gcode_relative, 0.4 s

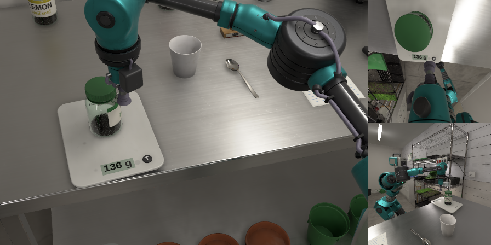R 561 -243 126, 0 -1 -100, -36 -93 1, 40. Camera 208 182 637, 33 -61 -72, -86 -50 2

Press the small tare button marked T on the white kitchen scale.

G91 G1 X-37.2 Y6.8 Z-65.0
